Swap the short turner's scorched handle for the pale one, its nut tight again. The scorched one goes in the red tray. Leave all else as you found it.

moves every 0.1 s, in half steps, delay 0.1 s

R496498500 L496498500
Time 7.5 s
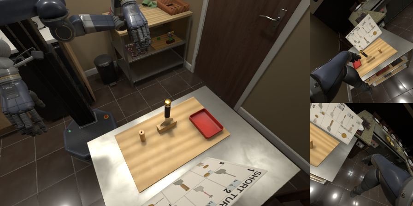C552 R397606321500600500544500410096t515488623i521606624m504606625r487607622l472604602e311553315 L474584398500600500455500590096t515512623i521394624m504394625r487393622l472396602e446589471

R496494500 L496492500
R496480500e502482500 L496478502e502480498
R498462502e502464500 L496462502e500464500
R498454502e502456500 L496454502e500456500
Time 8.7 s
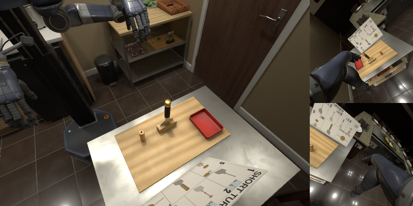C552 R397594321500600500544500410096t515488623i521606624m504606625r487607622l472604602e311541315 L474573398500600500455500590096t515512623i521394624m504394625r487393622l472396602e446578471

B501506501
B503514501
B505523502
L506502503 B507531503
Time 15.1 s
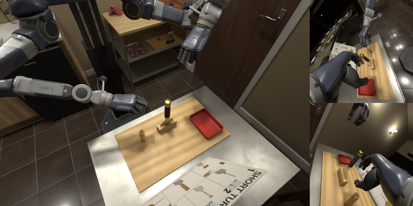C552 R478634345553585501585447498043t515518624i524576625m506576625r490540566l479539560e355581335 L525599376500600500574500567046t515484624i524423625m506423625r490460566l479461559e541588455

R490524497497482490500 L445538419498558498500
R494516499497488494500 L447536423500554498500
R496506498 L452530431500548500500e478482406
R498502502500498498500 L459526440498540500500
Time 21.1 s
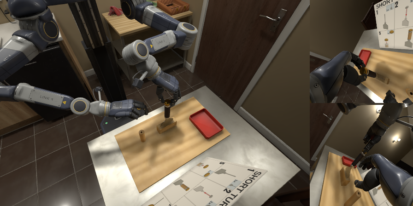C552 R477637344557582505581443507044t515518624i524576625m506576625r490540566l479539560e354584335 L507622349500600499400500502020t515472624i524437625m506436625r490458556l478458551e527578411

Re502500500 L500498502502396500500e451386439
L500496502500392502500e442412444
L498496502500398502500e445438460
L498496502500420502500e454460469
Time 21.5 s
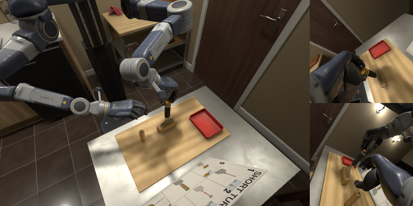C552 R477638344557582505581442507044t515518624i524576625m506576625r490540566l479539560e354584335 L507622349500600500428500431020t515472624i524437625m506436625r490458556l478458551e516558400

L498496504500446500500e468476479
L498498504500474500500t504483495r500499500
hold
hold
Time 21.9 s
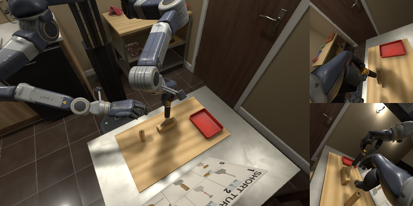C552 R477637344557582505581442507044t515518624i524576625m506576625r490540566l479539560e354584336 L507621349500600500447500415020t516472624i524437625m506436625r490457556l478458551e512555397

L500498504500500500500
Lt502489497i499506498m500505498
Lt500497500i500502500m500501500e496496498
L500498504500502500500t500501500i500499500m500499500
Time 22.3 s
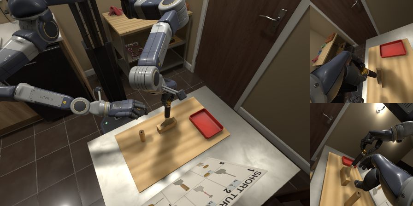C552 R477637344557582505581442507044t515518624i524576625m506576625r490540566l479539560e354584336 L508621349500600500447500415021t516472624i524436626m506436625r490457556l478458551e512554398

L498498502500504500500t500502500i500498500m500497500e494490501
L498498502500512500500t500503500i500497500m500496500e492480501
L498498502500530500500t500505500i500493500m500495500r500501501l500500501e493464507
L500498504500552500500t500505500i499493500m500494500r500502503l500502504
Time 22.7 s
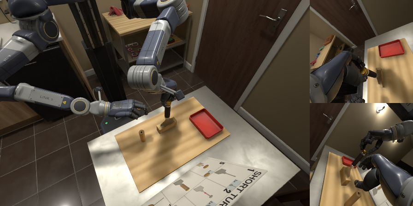C552 R477637344557582505581442507044t515518624i524576625m506576625r490540566l479539560e354584336 L507621349500600500437500422029t515476625i524432626m506432625r490457556l478458551e511549398

L500498504500578500500r500502507l500501503e513460525
L500500504500598500500l501502505
L502498504500606500500r500500503l500500503
L500498504500606500500r500500502l500500503e555486558
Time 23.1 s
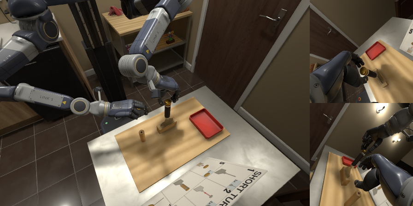C552 R477637344557582505581442507044t515518624i524576625m506576625r490540566l479539560e354584336 L508621349500600500402500480037t515479624i523427626m506427625r490459563l478460556e517541406

L500500502500606500500r500500502l500500502
L498500502498606502500e563504578
L498498502498606502500r500500502e572526593
L498500504500604500500l501500501e573552597
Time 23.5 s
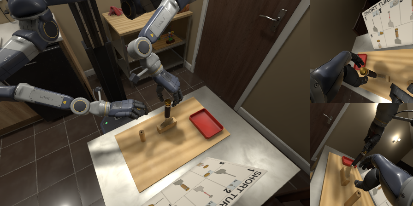C552 R477637344557582505581442507044t515518624i524576625m506576625r490540566l479539560e354584336 L507621349499600500418499557037t515479624i523427626m506427625r490459565l478460558e531542423

L500498504498598500500
L502498502498590500500e543544584
L502500500498582500500
L500502500500576502500
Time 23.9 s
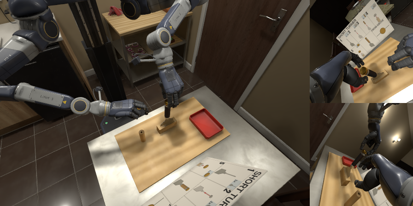C552 R477637344557582505581442507044t515518624i524576625m506576625r490540566l479539560e354584336 L507621349500600500473500596037t515479624i523427626m506427625r490459566l479460559e540551440

L500498500500572502500
L500498500498568500500
L500498502498568500500
L500500502500568500500e506562501
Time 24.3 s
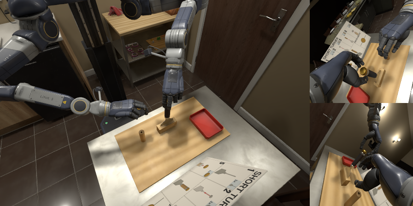C552 R477637344557582505581443507044t515518624i524576625m506576625r490540566l479539560e354584336 L507621349500600500525500597037t515479624i523427626m506427625r490459566l479460559e543560446

L500500502500572500500
L498500502500582500500e494558466
L498500502500592498500
L498500500500600498500e478526424
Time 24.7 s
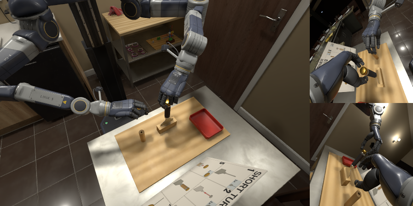C552 R477637344557582505582443507044t515518624i524576625m506576625r490540566l479539560e354584336 L508621349500600500576500565037t515479624i523427626m506427625r490459566l479460559e542572440

L498500500500606500500
L498498500500608500500
L496498502500600498500e449488397
L498498502500580498500
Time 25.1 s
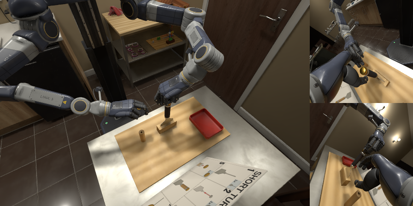C552 R477637344557582505582443507044t515518624i524576625m506576625r490540566l479539560e354583336 L507621349499600499600501493037t515479624i523427626m506427625r490459566l479460559e534573419

L500498504500556498500
L498498504500528498500
L500498502
hold
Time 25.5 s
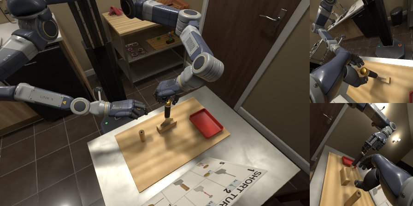C552 R477637344557582505581442507044t515518624i524576625m506576625r490540566l479539560e354584336 L507621349499600499595501468037t515479624i523427626m506427625r490459566l479460559e529572412

hold
Lt500495500i500506500m500505500
hold
Lt499495500i500506500
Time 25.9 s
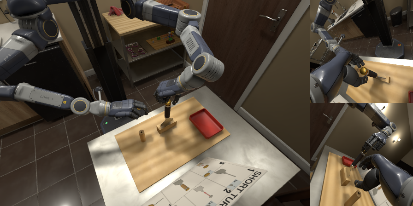C552 R477637344557582505581442507044t515518624i524576625m506576625r490540566l479539560e354584336 L507621349499600500595500468030t516476625i523431626m506431625r490459566l479460559e529572412

Lt499495500i500507500m500505500
Lt500496500i500506500
Lt500500499m500505500
Li500501499m500502500
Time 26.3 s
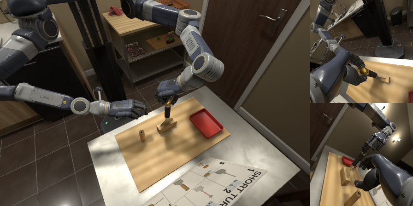C552 R477637344557582505581442507044t515518624i524576625m506576625r490540566l479539560e354584336 L507621349500600500595500468023t515474625i524436626m506435625r490459566l479460559e529572412

Lt501492498i500505498m500502499
Lt502484497i499507498m500503498r500500497l500500498
Lt502479495i499510497m500506497
L498498504500494500500t502482495m500507497r500500497l500500497
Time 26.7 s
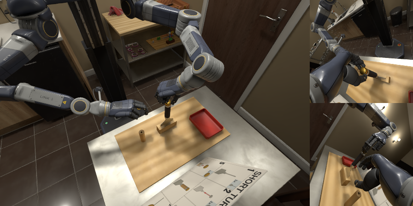C552 R477637344557582505581443507044t515518624i524576625m506576625r490540566l479539560e354584336 L508621349500600500595500468021t515472624i524437626m506435625r490459564l479460558e529572412

L498498502500474500500i498511497m500508497r500500497
L498500502500448500500r500500497l501499498
L500500504500420500500t502487497i498509498m500506498r500500497l501499498e542516574
L500498504500400500500t502488497i498508498r500500497l500499498
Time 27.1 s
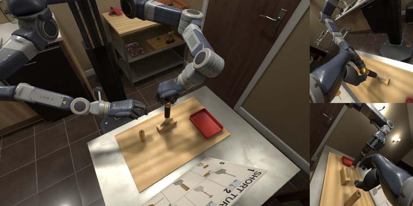C552 R477637344557582505581442507044t515518624i524576625m506576625r490540566l479539560e354583336 L508621349500600500600500505020t514472624i524437626m506436625r490460560l479460555e535574422

L498498504500394500500t503486496i498509497l500500498e541504598
L498498502498396500500t503484496i498510497m499507497r500499497l500500498
L500498502498402500500t503483495m499508497l500499498e522476574
L500498502498410502500e516444557
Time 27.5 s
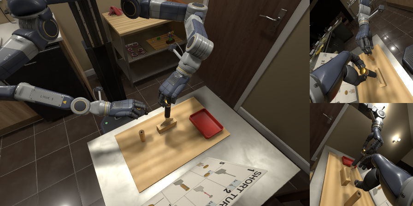C552 R477637344557582505581442507044t515518624i524576625m506576625r490540566l479539560e354583336 L508621349500600500568499573020t514472624i524437626m506436625r490459557l479459552e542572442

L498500502498418500500t504483495r499499499l500499499
L498500502498426500500
L498498502500432500500t504484496r499499499
L498500502500432502500t503487497i498509497m500505498r500499499e495468487
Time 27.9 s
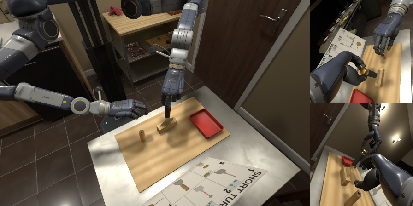C552 R477637344557582505581443508044t515518624i524576625m506576625r490540566l479539560e354583336 L508621349500600500518500598020t515472624i524437626m506436625r490458556l478458551e543558446

L498500502500428502500t502488497i498508497
L498500502500424500500t502487497
L500498500500418500500t502485496i498509497m500506498
L500498500500408500500t503483495i498510497
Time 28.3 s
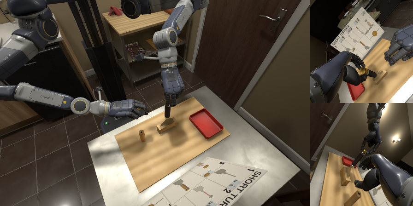C552 R477637344557582505581443508044t515518624i524576625m506576625r490540566l479539560e354584336 L507621349499600500462500593021t515472624i524437626m506436625r490457556l478458551e541554439

L500498500500400500500m500507497e468494411
L498498500500396500500i499511497
L498498500500392500500e449506399
L498500502502390500500
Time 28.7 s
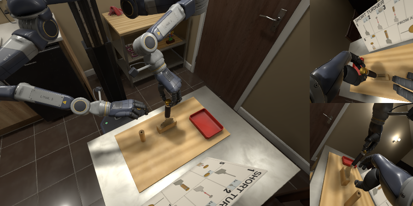C552 R477637344557582505582443507044t515518624i524576625m506576625r490540566l479539560e354583336 L508621349499600499408500540020t515472624i525437626m506436625r490457556l478458551e533554420

L498500504502390500500e438504414
L496500504502392500500e432470427
L498500504502392500500e424456434
L498498502502392502500e430468445
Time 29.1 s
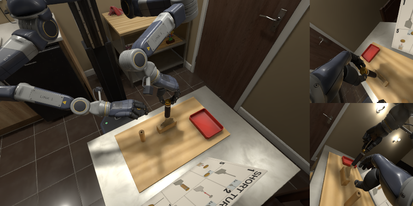C552 R477637344557582505581443507044t515518624i524576625m506576625r490540566l479539560e354583336 L508621349500600500408500461020t515472624i525438626m506436624r490457556l478458551e519550404

L498498502500402502500e445490458
L500498502500424500500
L500498502500450500500e480510484
Lt503485496i497509497m500505498
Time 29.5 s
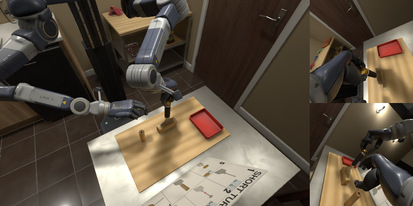C552 R477637344557582505581443507044t515518624i524576625m506576625r490540566l479539560e354583336 L507621349500600500445500416020t515472624i525438626m506436624r490457556l478458551e511550397

L500498504500496500500t502488497i498508497m501504499
L498498504500500500500
hold
hold
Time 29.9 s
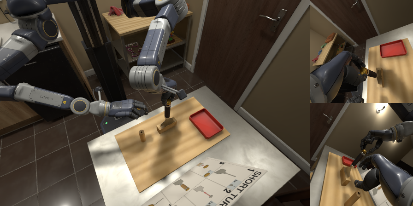C552 R477637344557582505581442507044t515518624i524576625m506576625r490540566l479539560e354584336 L507621349500600500447500415021t515472624i525437626m507435625r490457556l478458551e510549397

hold
Lt501494499i499504499m500502499
L500498504500502500500t500501500i500499500m500499500
L500498504500504500500t500502500i500498500m500498500
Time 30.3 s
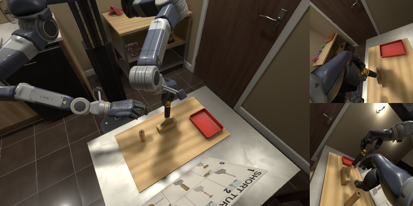C552 R477637344557582505581442507044t515518624i524576625m506576625r490540566l479539560e354584336 L507621349500600500447500415022t515473624i525436626m507435625r490457556l478458551e511549397

L500498502500508500500t500503500i500497500m500497500
L500500502500526500500t500503500i500497500m500496500
L498500502500546500500t500506500i500491500m500494500r500501502l500501502
L500498504498574500500t500504500i499493500r500501504l500502503e515466523
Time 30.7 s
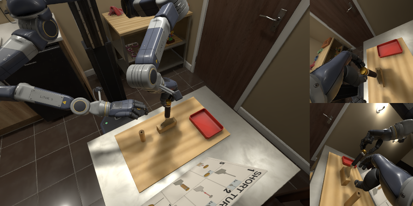C552 R477637344557582505581442507044t515518624i524576625m506576625r490540566l479539560e354584336 L507621349500600500431500427031t515477624i525431626m507430625r490458556l478458551e512547399

L500498504498596500500r500503505l501502506
L500498504500604498500r500501506l500501504e529456543
L500498504500606500500l500500503e546478553
L500500504500606500500r500499503l500500502e568508567
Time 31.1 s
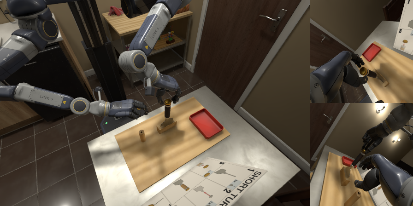C552 R477637344557582505581442507044t515518624i524576625m506576625r490540566l479539560e354583336 L507621349500600500400500495037t515479624i524427626m507427625r490460563l478460557e519539408

L500500502500606500500r500500502
L500500502500606500500i500501500r500500502e563512584
L498498504498606500500l501500501e569538595
L498498504498598500500r500500501e563550596
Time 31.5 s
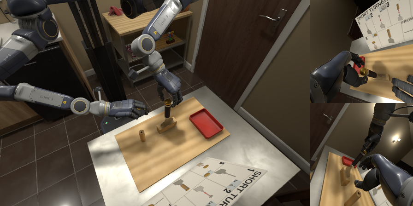C552 R477637344557582505581442507044t515518624i524576625m506576625r490540566l479539560e354583336 L507621349500600500428500569037t515479624i524427626m507427625r490460565l478460559e534543427

L500498502498588500500
L500500502500582502500l500501501e529536567
L500500502500574502500
L502500500500568502500
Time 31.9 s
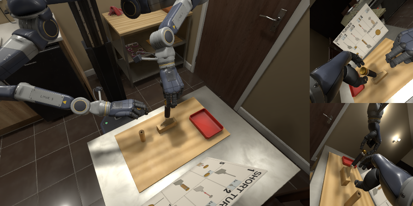C552 R477637344557582505581443507044t515518624i524576625m506576625r490540566l479539560e354584336 L507621349500600500482500598037t515479624i524428626m507427625r490460566l479461560e541551442

L502500500498568500500
L500500502498568500500
L500498502500566500500
L498500502500570500500e501566488
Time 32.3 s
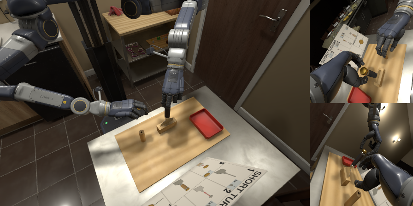C552 R477637344557582505581443507044t515518624i524576625m506576625r490540566l479539560e354584336 L508621349500600500532500595037t515479624i524428626m507427625r490460566l479461560e543561446

L498500500500580500500e497560474
L498500500500588500500
L498500502500596500500e480540430
L498500502500604498500
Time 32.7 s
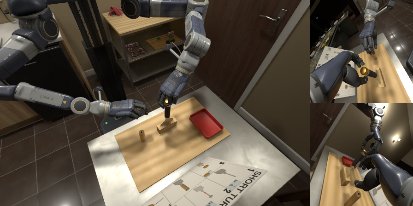C552 R477637344557582505581443507044t515518624i524576625m506576625r490540566l479539560e354583336 L508621349499600500583500556037t515479624i524428626m507427625r490460566l479461560e541572437

L498498500498608498500e461502396
L496500502500606500500
L498498502500588498500e452482407
L498496502500566498500
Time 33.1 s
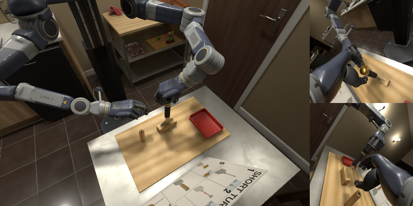C552 R477638344557582505582443507044t515518624i524576625m506576625r490540566l479539560e354584336 L507621349499600499599501485037t515479624i524428626m507427625r490460566l479461560e532572417

L500496502500538498500
L500498502500514498500
hold
hold
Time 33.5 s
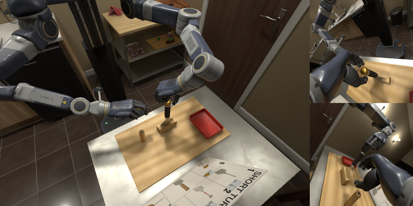C552 R477637344557582505581442507044t515518624i524576625m506576625r490540566l479539560e354584336 L507621349499600499595501468037t515479624i524428626m507427625r490460566l479461560e529571412

Lt500497500i500504500m500503500
Lt500495500i500507500m500505500
Lt500495500
Lt500495500i500507500m500505500
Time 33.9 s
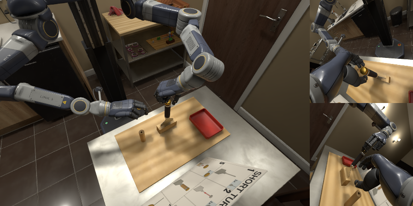C552 R477637344557582505581442507044t515518624i524576625m506576625r490540566l479539560e354584336 L507621349500600499595500468028t515475624i524433626m507431625r490460566l479461560e529571412

Lt500496500i500507500m500505500
Lt501500500i500502499m500505500
Lt500501500m500505500
Lt501495499i499505499m499501500
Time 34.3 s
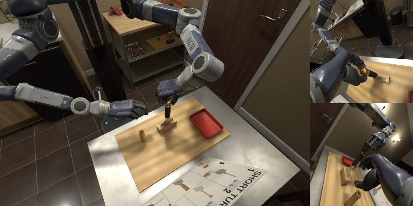C552 R477637344557582505581442507044t515518624i524576625m506576625r490540566l479539560e354584336 L507621349500600499595500468024t515475625i524436625m507436626r490460566l479461560e529571412

Lt501487497i499508498m499502498r500500498l500499498
Lt501484496i499509498m499504497r500500497l501500497
Ll501499497
L498500504500482500500r500500497l501499497
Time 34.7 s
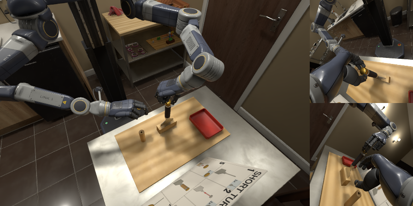C552 R477637344557582505581442507044t515518624i524576625m506576625r490540566l479539560e354584336 L508621349500600499595500468021t514473624i524438626m506437624r490460563l479461557e529571412

L498500504500458500500i498509498r500500497
L500500504500432500500m500505499l500500498e537512562
L500500502500408500500t504486497r500500497l500500498e545506586
L498498502500394500500t505484496i498509497m500506498l500500498
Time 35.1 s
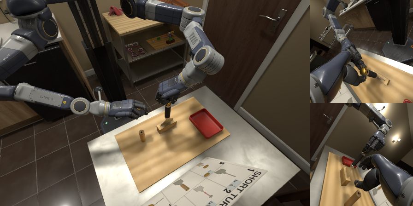C552 R477637344557582505581442508044t515518624i524577625m506576625r490540566l479539560e354583336 L508621349500600500599500516021t512473624i524438626m506436625r490460560l479460554e537572426

L498498504500392500500t505482495i498510496m500507497r500499497l500499498e537494599
L500498502498398502500l500499498
L498500502498408502500e517452565
L498498502498416500500i498511497r499499499l500499499e506424538
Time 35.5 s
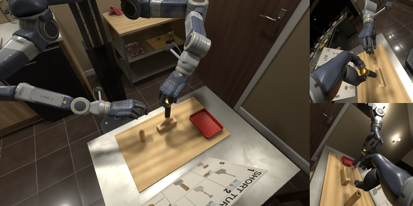C552 R477637344557582505581443507044t515518624i524577625m506576625r490540566l479539560e354583336 L508621349500600500561500580020t513472624i524438626m506437625r490459557l479459552e543567443

L498498502498424500500
L498500502500432500500
L498500502500434500500r500499499l500500499e491454489
L496500502500432500500e496492484
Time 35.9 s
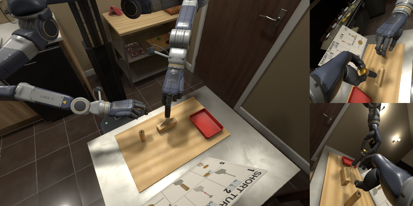C552 R477637344557582505581442507044t515518624i524577625m506576625r490540566l479539560e354583336 L507621349500600500512500599020t513472624i524438626m506437625r490458557l478458551e542552445

L498500502500430500500
L500498500500428500500
L500498500500418500500
L500500500500408500500e476494424
